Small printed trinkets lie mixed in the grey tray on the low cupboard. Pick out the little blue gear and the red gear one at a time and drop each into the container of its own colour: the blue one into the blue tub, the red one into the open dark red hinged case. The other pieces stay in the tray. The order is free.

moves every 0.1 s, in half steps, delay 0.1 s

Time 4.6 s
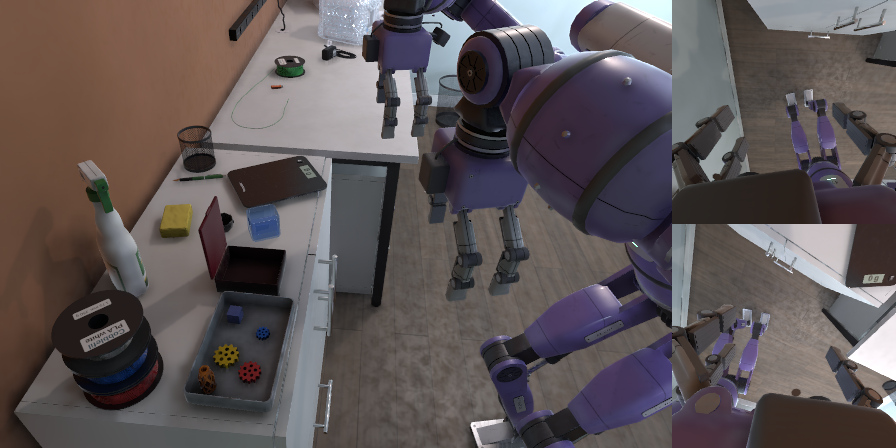C539 R532595449499600500483500599128e572556519 L543598360500600500483500599128e584552288

hold
R494504492500502500500
R482510480500504500500
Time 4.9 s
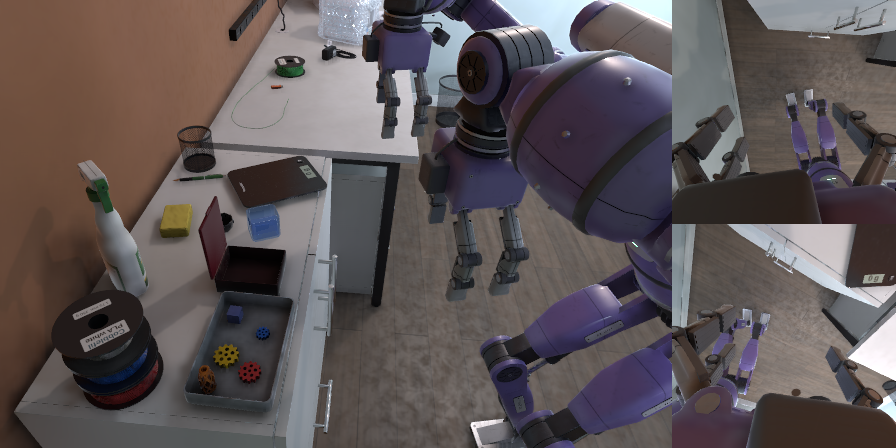C539 R532595449499600500483500599128e572556519 L543598360500600500483500599128e584552288

R467520463500508500500
R453528446500514500500
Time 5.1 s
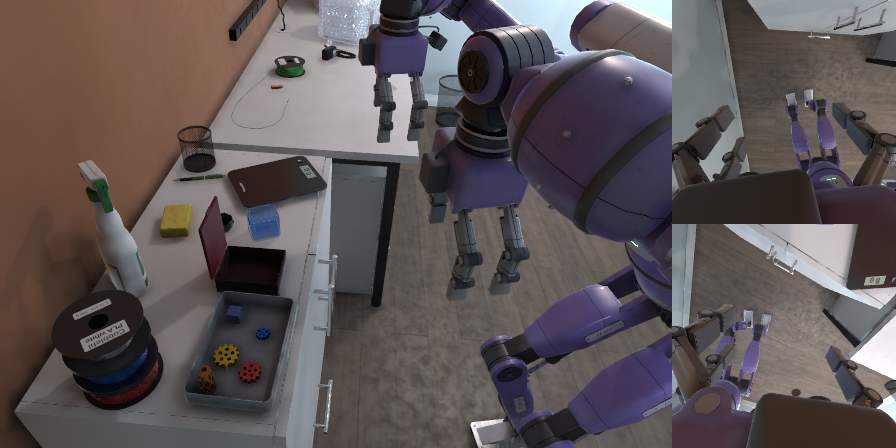C539 R529596446499600500485500599128e570555518 L543598360500600500483500599128e584552288

R444534433500518500500
R438538426500522500500
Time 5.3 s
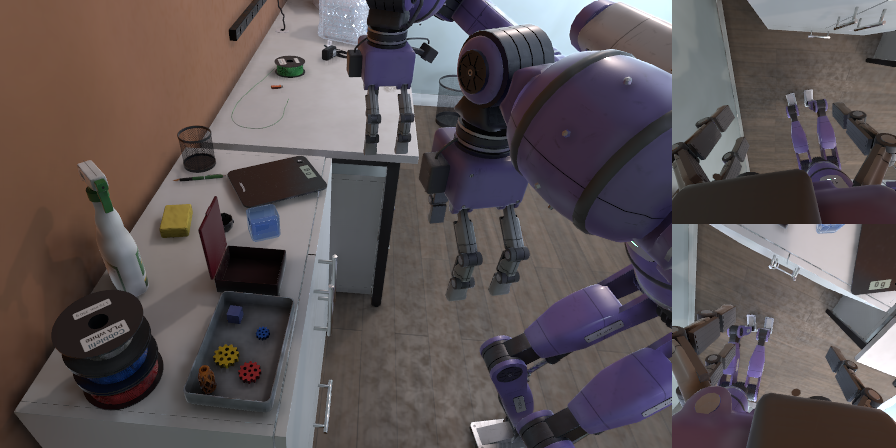C539 R524600439500600500491500600128e565555513 L543598360500600500483500599128e584552288

R435540426500524500500e443490435
R435540426499526503500
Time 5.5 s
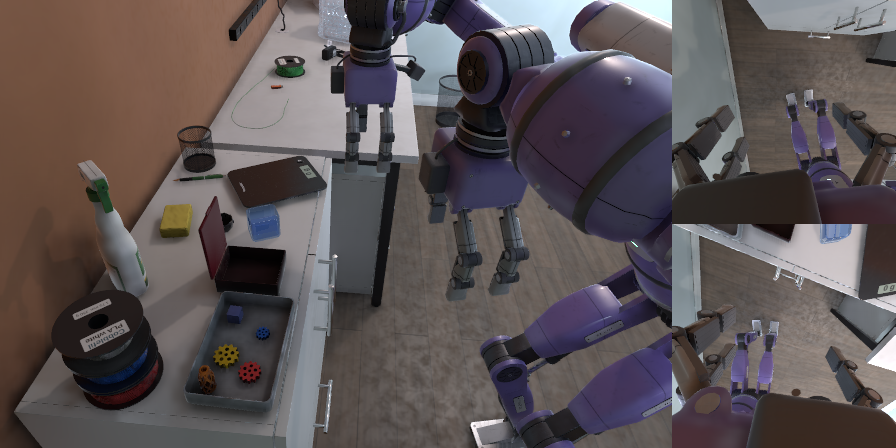C539 R517604431500600500500500600128e557554506 L543598360500600500483500599128e584552288

R435538426499526503500
R435538426498526501500
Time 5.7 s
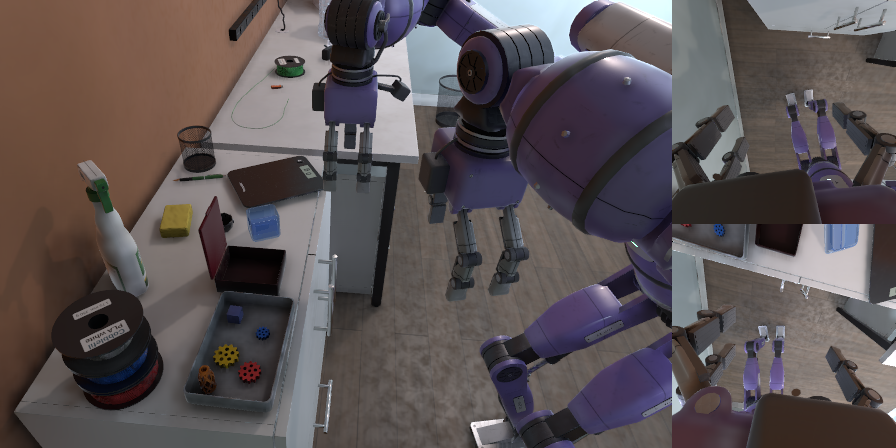C539 R508609421500600501512499599128e548553494 L543598360500600500483500599128e584552288

R434538427498526501500
R434538427499526503500
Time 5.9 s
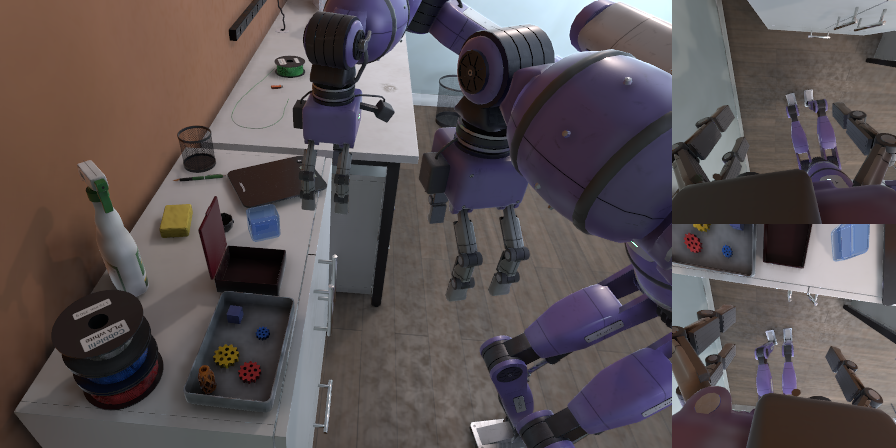C539 R503612415501600500520500598128e545554490 L543598360500600500483500599128e584552288

R437538425499524503500e460512417
R439536428499522503500e466510416
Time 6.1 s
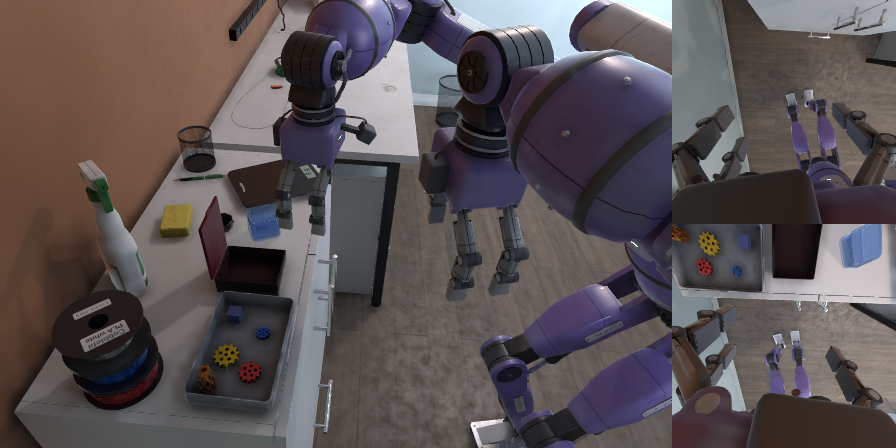C539 R494618405501600500531499595128e538557476 L543598360500600500483500599128e584552288

R446530438499516503500
R458524452499512503500
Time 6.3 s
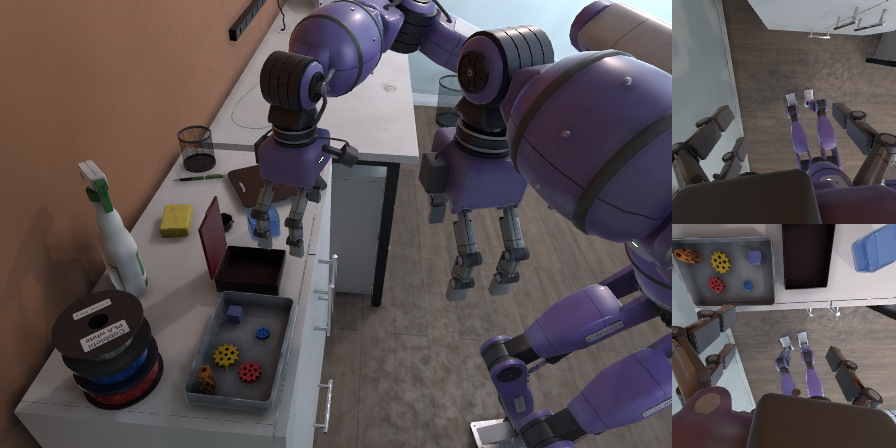C539 R488621398501600500538499593128e535558467 L543598360500600500483500599128e584552288

R471518468499508503500
R482510483
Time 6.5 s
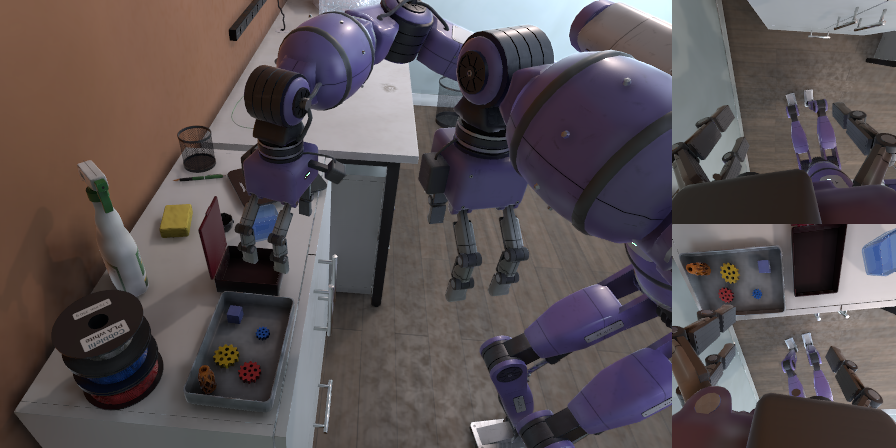C539 R485623394501600500541499591128e533560462 L543598360500600500483500599128e584552288

R491504491
hold
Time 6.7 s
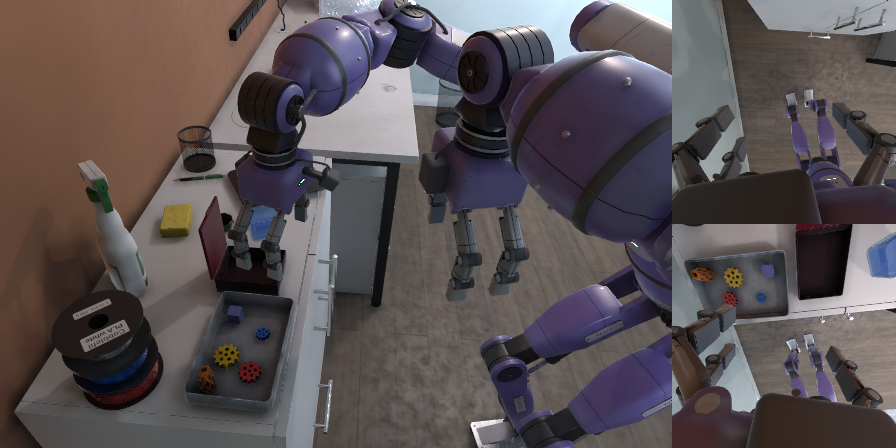C539 R484624393500600500541500591128e533560461 L543598360500600500483500599128e584552288

hold
hold
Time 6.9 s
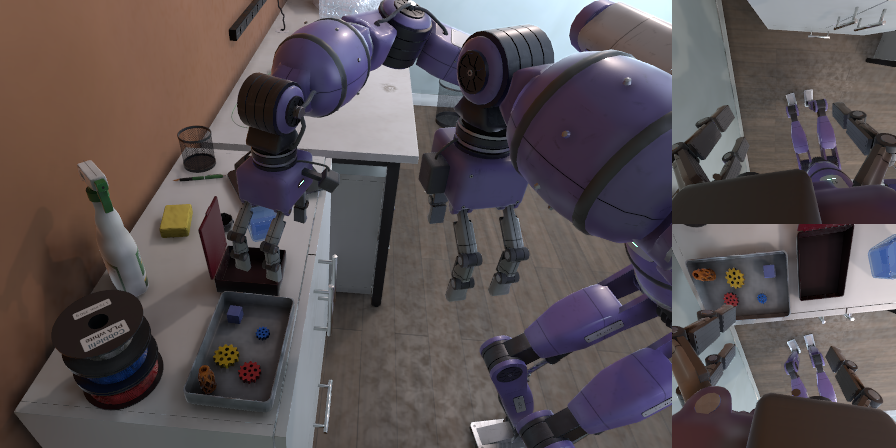C539 R484624392500600500541500591128e533560461 L543598360500600500483500599128e584552288

R498498501500502500500
hold
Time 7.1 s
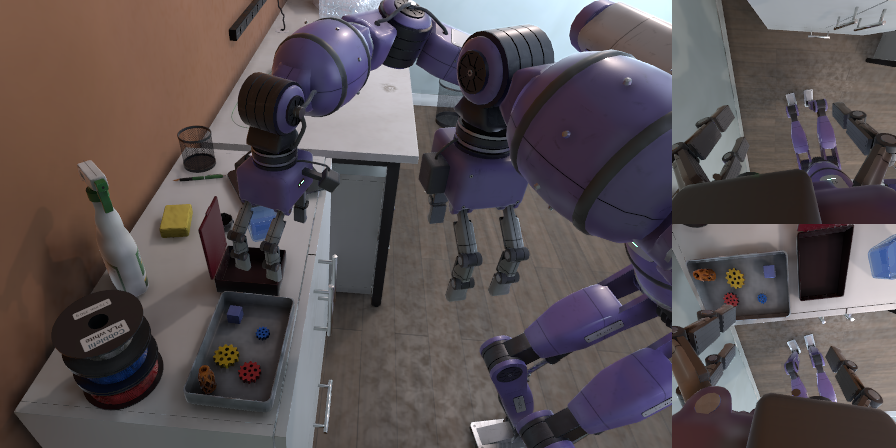C539 R484624393500600500541500591128e533560461 L543598360500600500483500599128e584552288

R500500500
hold
R500500500500500500460
R494508494500500500460
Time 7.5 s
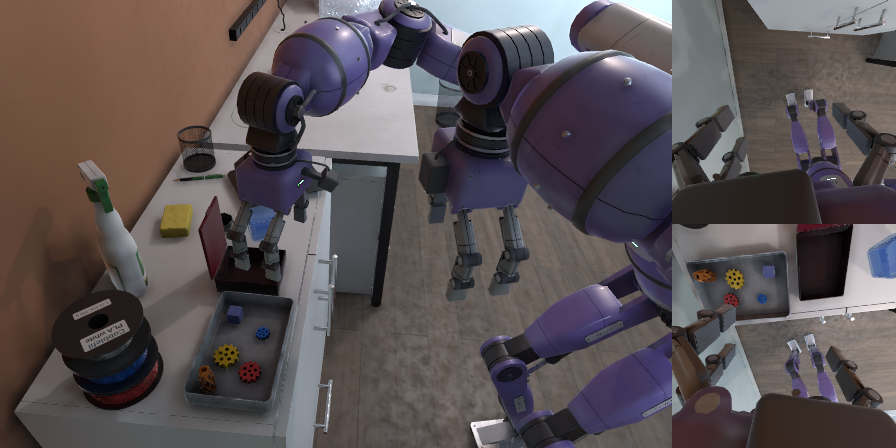C539 R484624393500600500541500591128e533560461 L543598360500600500483500599128e584552288

R484520483500500500460
R469538471500500500460
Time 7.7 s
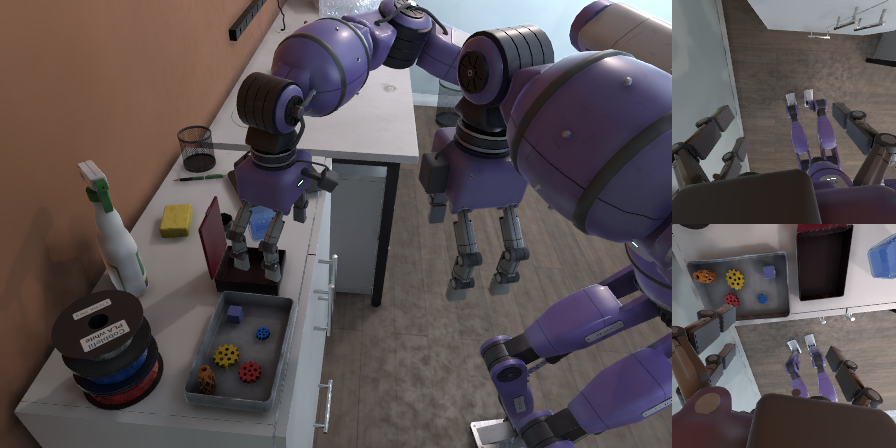C539 R483625392500600500542500591121e532562459 L543598360500600500483500599128e584552288

R457556462500500500460
R458572459500500500460
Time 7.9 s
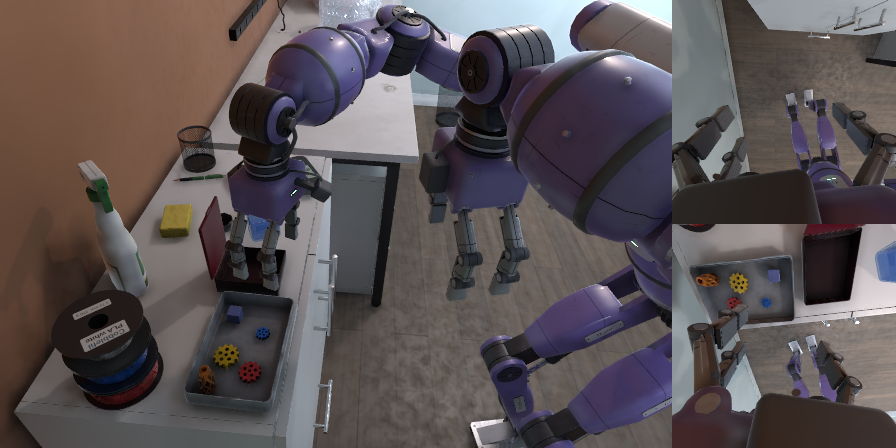C539 R479630388500600500542500591084e530566452 L543598360500600500483500599128e584552288

R463584465500498500466
R474582477
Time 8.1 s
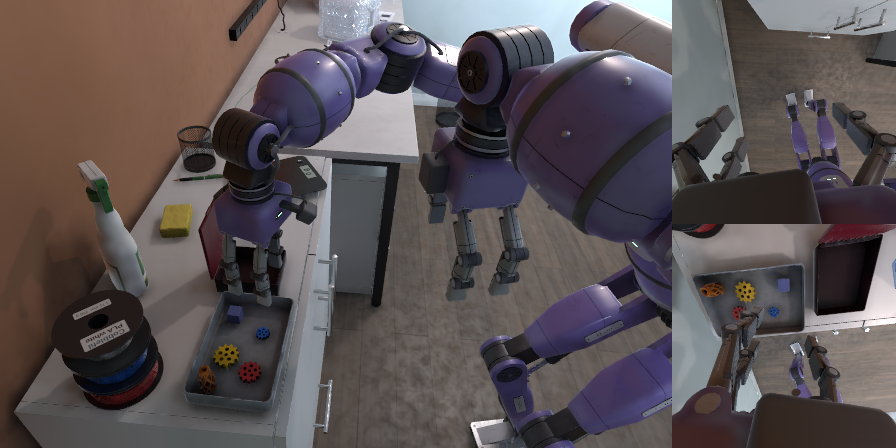C539 R474638384501600500541499591053e529572445 L543598360500600500483500599128e584552288

R487570489499500503500
R495548496
